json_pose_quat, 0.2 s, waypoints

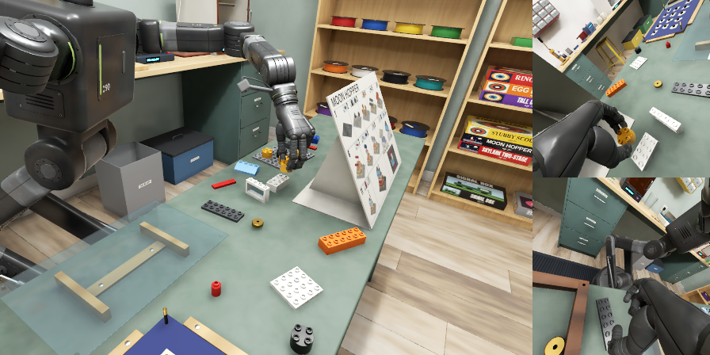R 148 -553 814, 0 0 -100, -54 84 0, 26, tips 16 18 107, 16 76 108, 6 43 74, -10 40 66, -22 39 60. L 550 -71 839, 1 0 -100, -51 86 0, 24, tips 15 -28 124, 24 -68 125, 6 -66 125, -10 -43 56, -22 -41 51. Base. Camera 492 -760 1173, 1 87 -49, 100 3 8
{"right": {"position": [0.148, -0.553, 0.814], "rotation": [0.001, 0.281, -0.960, -0.001], "gripper": 0.026, "thumb": [0.016, 0.018, 0.107], "index": [0.016, 0.076, 0.108], "middle": [0.006, 0.043, 0.074], "ring": [-0.010, 0.040, 0.066], "little": [-0.022, 0.039, 0.060]}, "left": {"position": [0.550, -0.071, 0.839], "rotation": [0.002, -0.263, 0.965, -0.001], "gripper": 0.024, "thumb": [0.015, -0.028, 0.124], "index": [0.024, -0.068, 0.125], "middle": [0.006, -0.066, 0.125], "ring": [-0.010, -0.043, 0.056], "little": [-0.022, -0.041, 0.051]}, "base": [0.000, 0.000, 0.000]}

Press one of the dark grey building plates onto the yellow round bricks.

{"right": {"position": [0.148, -0.553, 0.813], "gripper": 0.023, "thumb": [0.016, 0.022, 0.106], "index": [0.016, 0.075, 0.107], "middle": [0.006, 0.043, 0.073], "little": [-0.021, 0.039, 0.060]}, "left": {"position": [0.547, 0.002, 0.838], "rotation": [-0.003, -0.362, 0.932, 0.000], "gripper": 0.009, "thumb": [0.017, -0.050, 0.117], "index": [0.022, -0.058, 0.122], "middle": [0.005, -0.055, 0.120]}}
